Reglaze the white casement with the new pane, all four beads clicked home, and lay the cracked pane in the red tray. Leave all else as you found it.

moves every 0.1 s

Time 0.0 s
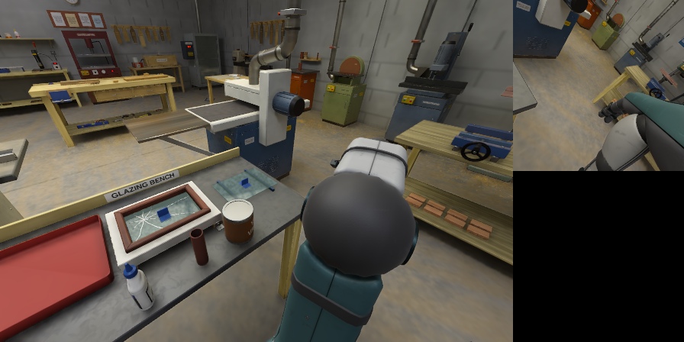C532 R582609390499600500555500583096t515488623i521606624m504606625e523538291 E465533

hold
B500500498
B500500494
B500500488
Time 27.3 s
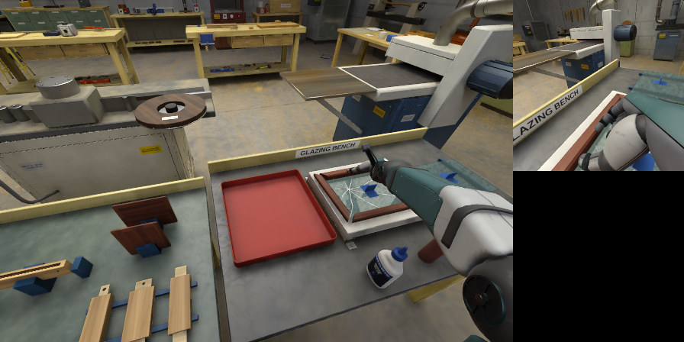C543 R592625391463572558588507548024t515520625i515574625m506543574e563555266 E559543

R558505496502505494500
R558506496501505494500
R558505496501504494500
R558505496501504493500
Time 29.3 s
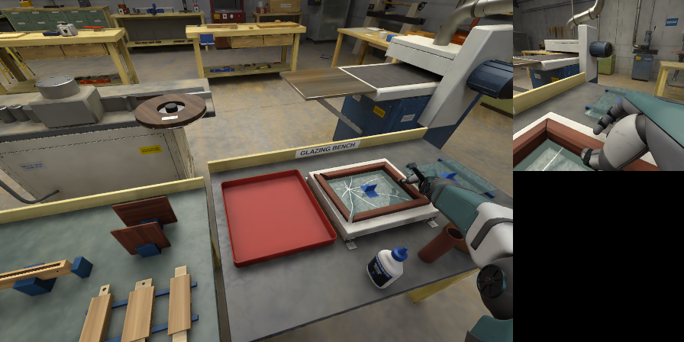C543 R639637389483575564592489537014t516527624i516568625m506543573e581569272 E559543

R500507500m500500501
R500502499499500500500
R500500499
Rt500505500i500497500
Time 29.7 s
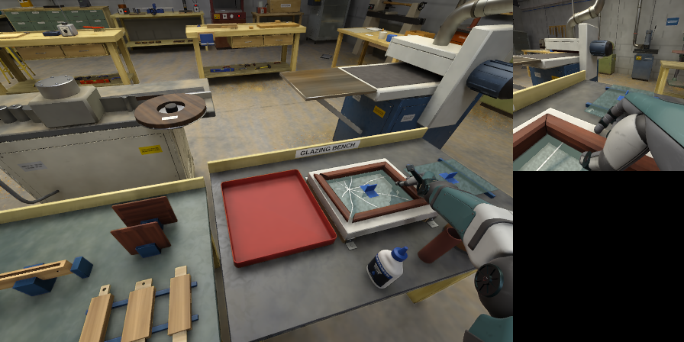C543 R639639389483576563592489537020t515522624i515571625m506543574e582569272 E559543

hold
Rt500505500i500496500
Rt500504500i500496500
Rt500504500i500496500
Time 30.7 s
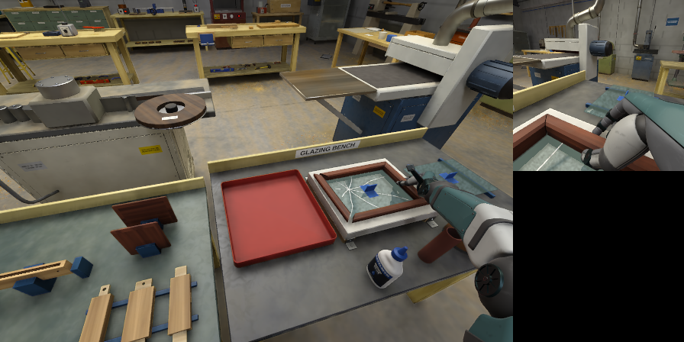C543 R639638389483576563592489537012t515526625i515564626m506543574e582569272 E559543

Rt503528490i504474489m500500497
Rt504536484i507466482m500500497
R500500500m500500497
R500498500t504535484i507466482m500500497
R500496500i507466483m500500497
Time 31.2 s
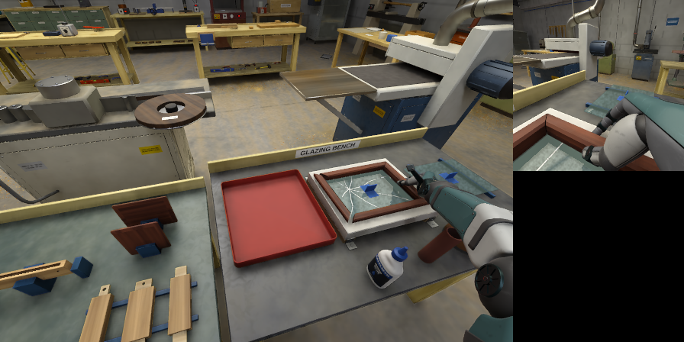C543 R639638389483576563592490537008t516530624i515562625m506543570e582569272 E559543

R500493500t502529488i505472487m500500497
R500491500t502529489i505472488m500500497
R500489500501500500500t503532486i506469485m500500497
R500487500t504536484i506466483m500500497
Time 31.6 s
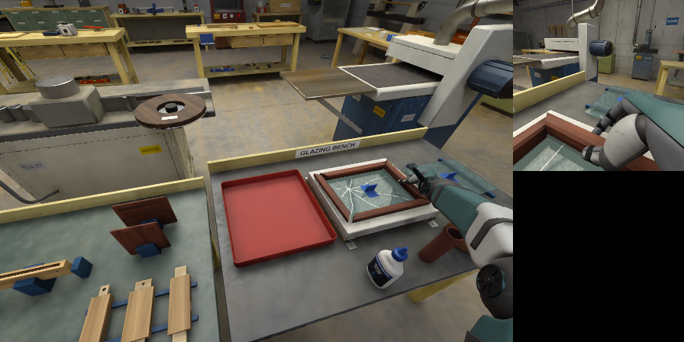C543 R639636389483576563592490537008t516529624i516562625m506544566e581568272 E559543

R499494501m500500497
R499496501t504533486i506469485m500501498
R499494500t503526490i505475489m500501498
R500493500t502518494i503482494m500501498
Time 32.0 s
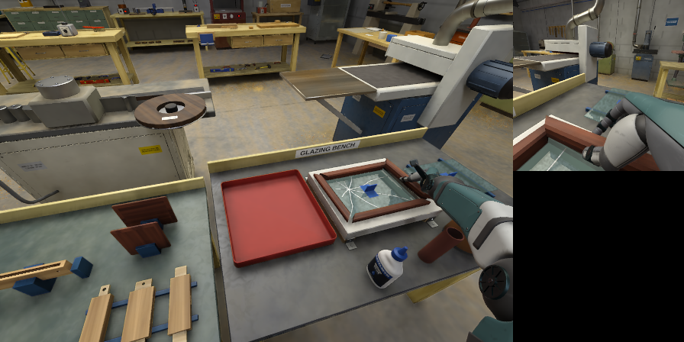C543 R639633389483576563592490537009t515530624i515562625m506544563e581568271 E559543

R500493500t502516495i503484495
Rt502517495
Ri503483494
R500500500
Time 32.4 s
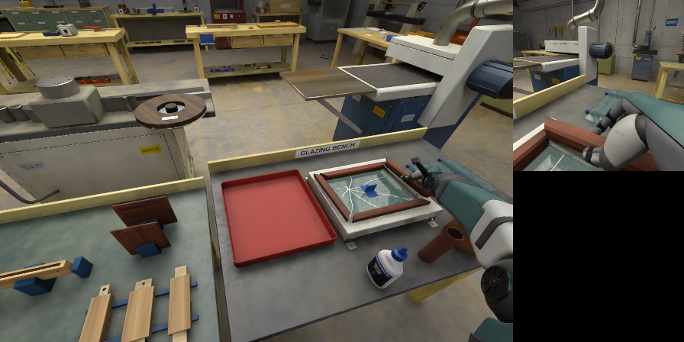C543 R639632389483576563592490537010t515529624i516563625m506545562e581567271 E559543

hold
hold
R501501500500501502500
R503502501500502504500
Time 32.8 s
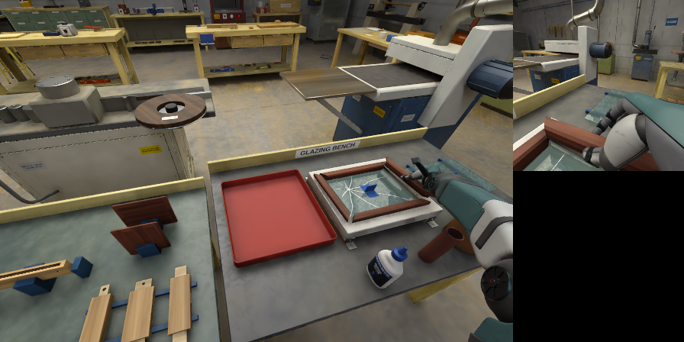C543 R639632389483576563593491536010t515529624i516562625m506545562e581567271 E559543

R507504502500504507500
R510506502500506509500
R510507501499506509500
R508506501499505507500
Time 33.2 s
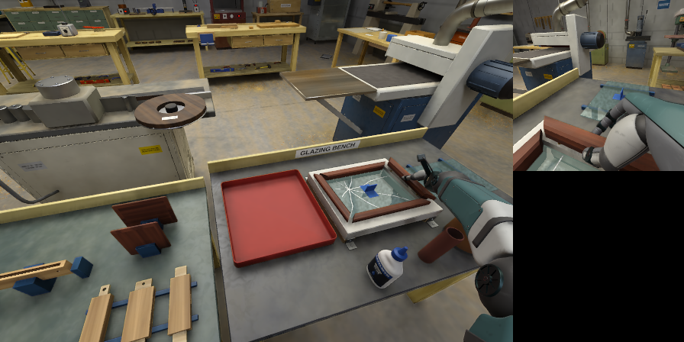C543 R642634390479574564596502529010t514529624i516562625m506545562e583571273 E559543

R506505501500503504500
R504505501t502513496i502488496m500500501
R503503500t501504499i501496499m500500501
Rt500499500i500501500m500500499
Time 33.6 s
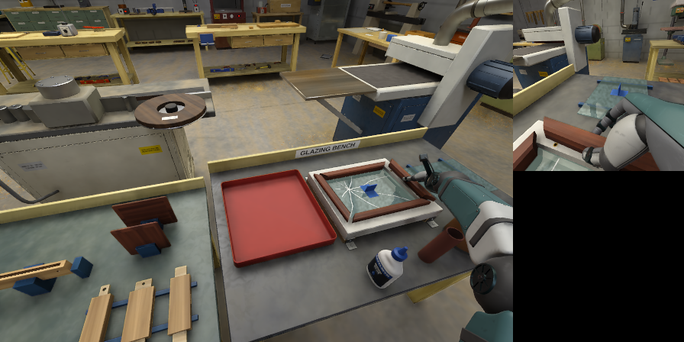C543 R644636390478573564596505527010t515529624i516563625m506545562e584573274 E559543

Rt500497500i500503500m500500499
Rt500495500i500505500
Rt501490500i500511500m500499505
Rt500493500i499508500m500499506
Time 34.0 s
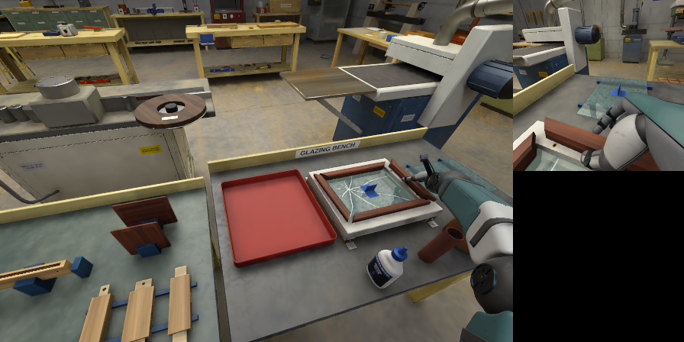C543 R644636390479573564596505526019t515523624i516570626m506544563e584573274 E559543

Rt500496500m500499506
Rm500500506
Rm500500506
Rm500500505
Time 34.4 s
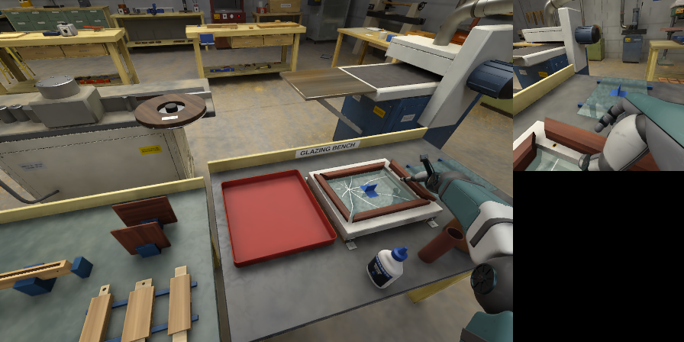C543 R644636390479573564596505526025t515519624i515574625m506543570e584573274 E559543

Rm500500503
hold
hold
R500494500t501501500
R499487500
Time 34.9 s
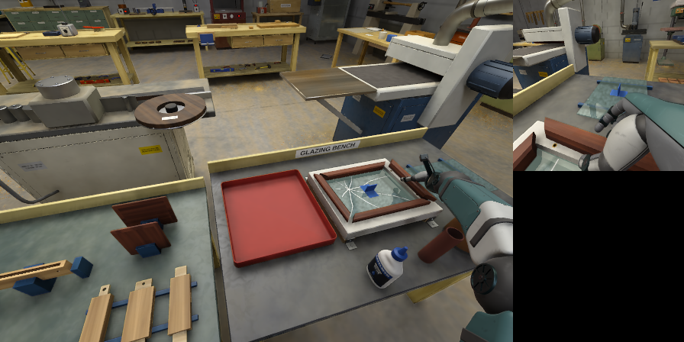C543 R644635390479573564596505526025t515519624i515574625m506543574e584573274 E559543

R497478501499498498500
R493474502497495495500
R489482504495491492500
R486493506494489490500
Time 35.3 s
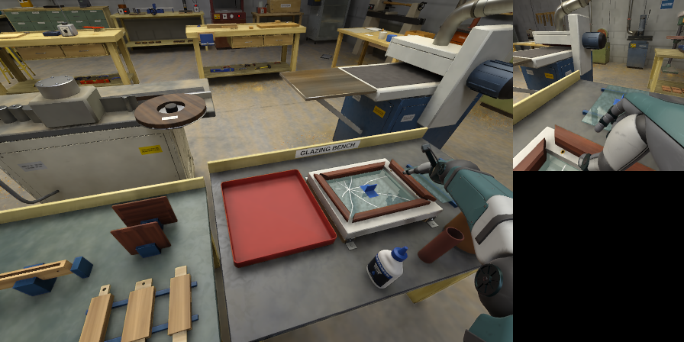C543 R641627391479577560594500533025t515519624i515574625m506543574e582570273 E559543

R484500507493487489500
R483500507493487489500
R483499507494487489500
R483500507494487489500
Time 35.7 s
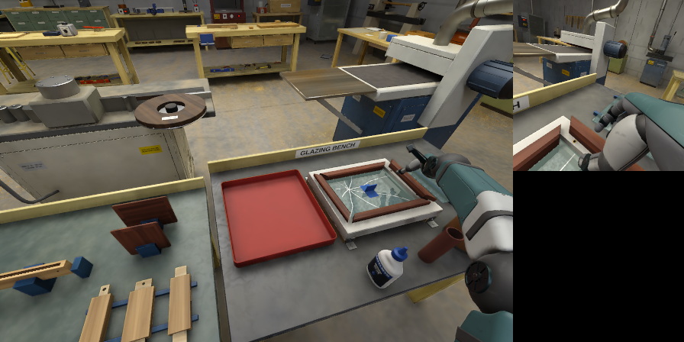C543 R635627394482586548585489551025t515519624i515574625m506543574e580571274 E559543

R483501506494487489500
R483501506494487489500
R483500506494487489500
R482500507494487489500
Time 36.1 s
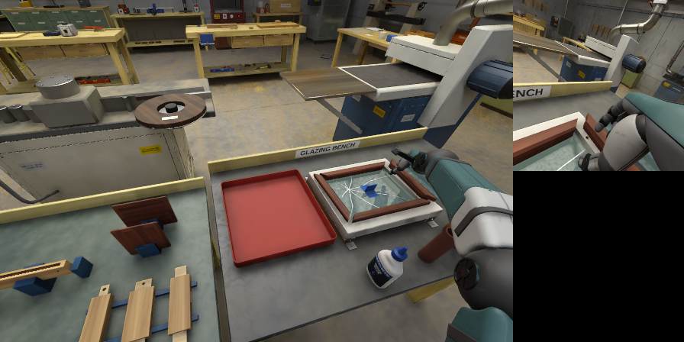C543 R628627396489592537571481567025t515519624i515574625m506543574e578571276 E559543

R483500507494487489500
R483501506494487489500
R482501506495487489500
R482501506495487489500
